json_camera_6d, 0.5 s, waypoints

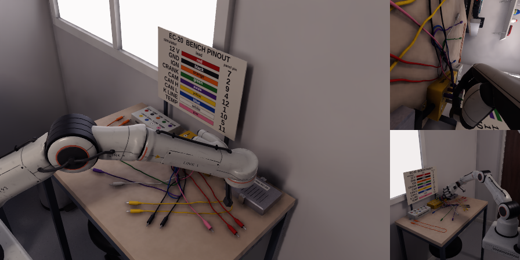R 56 80 1124, 26 -3 96, -94 -25 25, 0, tips 21 56 154, 26 76 157, 9 64 89, -14 61 79, -31 60 72. Base. Camera 778, 6 -82 -57
{"arm": {"position": [0.056, 0.080, 1.124], "rotation": [-0.233, 0.968, 0.090, -0.936, -0.248, 0.249], "gripper": 0.000, "thumb": [0.021, 0.056, 0.154], "index": [0.026, 0.076, 0.157], "middle": [0.009, 0.064, 0.089], "ring": [-0.014, 0.061, 0.079], "little": [-0.031, 0.060, 0.072]}, "base": [0.000, 0.000, 0.000]}

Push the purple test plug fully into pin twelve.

{"arm": {"position": [0.057, 0.076, 1.123], "rotation": [-0.227, 0.970, 0.093, -0.937, -0.243, 0.250], "gripper": 0.004, "thumb": [0.025, 0.048, 0.155], "index": [0.025, 0.085, 0.156], "middle": [0.008, 0.062, 0.104], "ring": [-0.014, 0.057, 0.092], "little": [-0.030, 0.056, 0.084]}, "base": [0.000, 0.000, 0.000]}
